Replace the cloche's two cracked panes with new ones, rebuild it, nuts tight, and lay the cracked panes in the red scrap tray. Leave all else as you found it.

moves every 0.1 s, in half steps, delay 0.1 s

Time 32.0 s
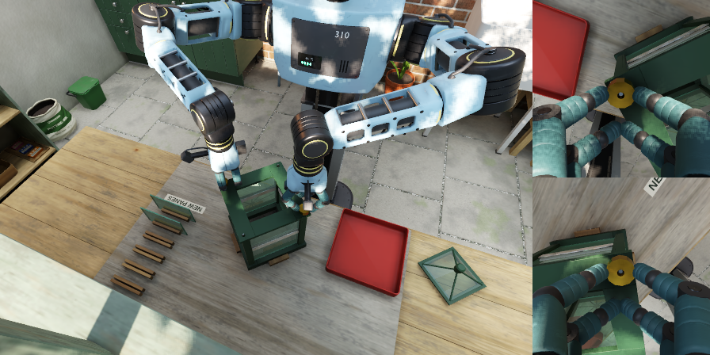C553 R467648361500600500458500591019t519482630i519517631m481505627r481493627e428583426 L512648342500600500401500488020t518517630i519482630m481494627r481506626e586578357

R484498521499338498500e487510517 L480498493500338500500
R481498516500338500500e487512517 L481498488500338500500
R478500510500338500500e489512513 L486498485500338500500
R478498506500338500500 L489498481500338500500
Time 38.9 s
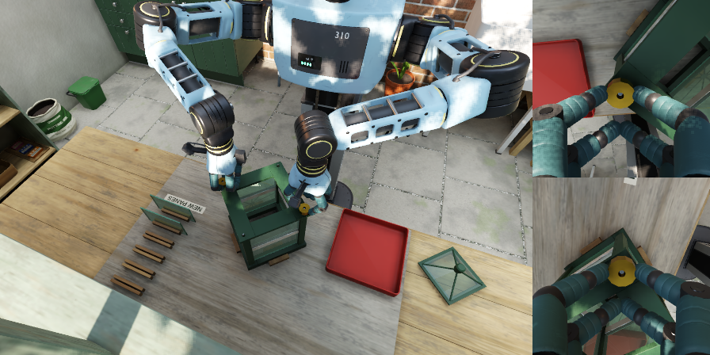C553 R467648359500600500499500600020t519483630i519519631m481506627r481494627e429582425 L514648342500600501404500529020t518517631i519481631m481493627r481505627e588580356

R495498526500338500500e484514516 L478498501500338500500
R489498525500338500500e483514519 L479498496500338500500
R484498521500338500500e485512518 L480498493500338500500
R480498517500338500500 L484498489499338498500
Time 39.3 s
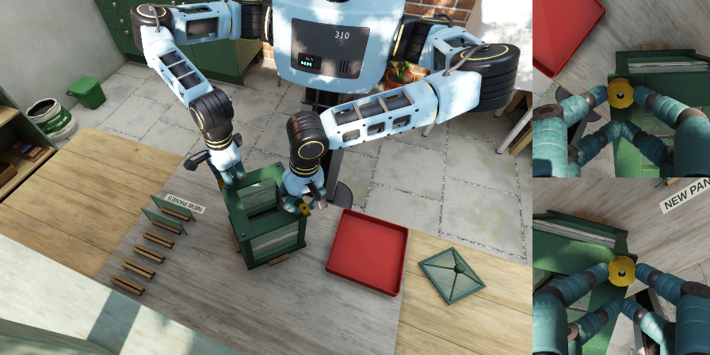C553 R466648362500600500424500565020t519483630i519519631m481506627r481494627e427584428 L510648341500600501415500448020t518517631i519481631m481493627r481505627e584577357

R478498513500338500500 L486498485499338498500
R476498507500338500500 L492498482500338500500
R475498501500338500500 L495498480500338500500e478484510
R476498495500338500500 L501498478500338500500t500487495i501519493m500504498r500496498
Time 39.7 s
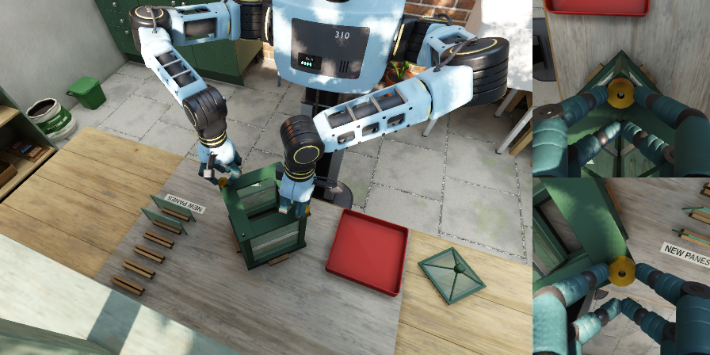C553 R462648363500600500401500487020t519483630i519519631m481506627r481494627e425586430 L508648338500600501482501402020t518517631i519482631m481493627r481505627e580575359

R478498490500338500500e501506497 L504498479500338500500i501518493
R480498486500338500500 L509498481500336500500i501518493
R484498481500340500500 L515498482500336500500t500486494i501519492m500505497r500495497
R490498478500340500500 L520498486500338500500t500485494i501519492m500506497r500494497
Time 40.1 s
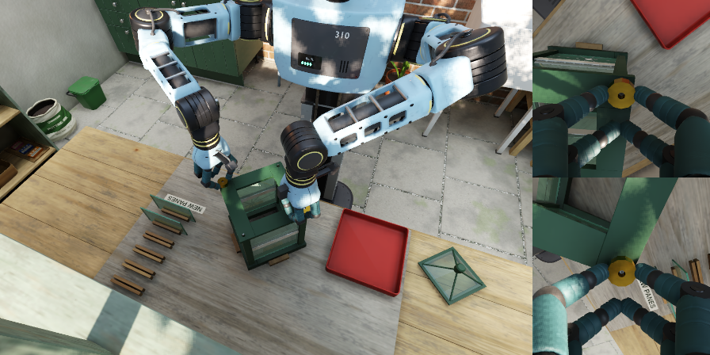C553 R459648361500600500444500417020t519483631i519519631m481506627r481494627e425587430 L509648334499600500562501422020t518518631i519482631m481493627r481505627e579572360

R494498478500346500500 L522498490500346500500i501520492
R499498482499386498500 L518498494500384500500i501520491
R501498490500430500500 Li501520491
Li501520491
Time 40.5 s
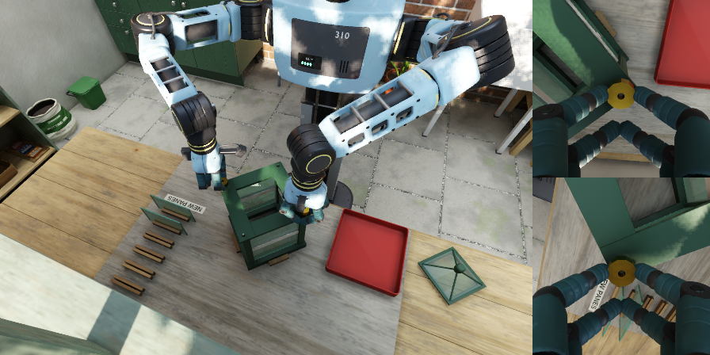C553 R458648358500600500508500400020t519483631i519519631m481506627r481494627e425589428 L512648333499600500597501477020t518517631i519482631m481493627r481505627e579569362

hold
hold
hold
hold
R501498502500506500500t500510497i501485495m500494498r500506498 L499498503500506500500t500489496i501515494m500505498r500496498
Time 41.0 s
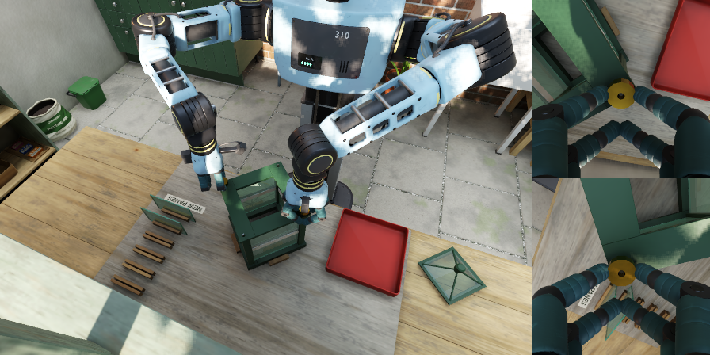C553 R458648358500600500513501401020t519483631i519519631m481506627r481494627e426589427 L512648333500600500598500482020t518517631i519482631m481493627r481505627e579569362

R502498503500520500500t500503499i500495498m500498499r500502499 L498498504500518500500t500496499i500505498m500502499r500498499
R503498510500558500500t500499500i500501500m500501500r500499500e499494503 L491498505500556500500t500501500i500499500m500499500r500501500
R506500518500600500500t500497500i500503500m500503500r500497500e496490509 L487500510500600500500t500503500i500497500m500497500r500503500
R509500523500634500500t500496500i500505500m500505500r500495500e494492513 L483500515500634500500t500505500i500495500m500495501r500505501
